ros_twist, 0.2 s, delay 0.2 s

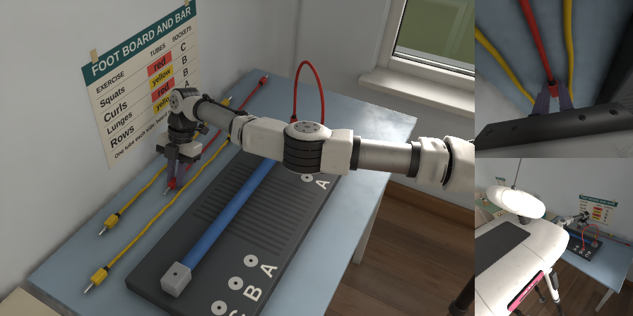R 933 104 16, 0 36 -93, -100 -2 -1, 17. Base. Camera 389 743 855, 35 -64 -68, -88 -48 0

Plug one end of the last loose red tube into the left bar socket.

twist: {linear: {x: -0.003, y: 0.013, z: 0.091}, angular: {x: -0.20, y: -0.06, z: 0.06}}
gripper: {position: 0.000}
cmd_vel: {linear: {x: 0.000, y: 0.000}, angular: {z: 0.00}}
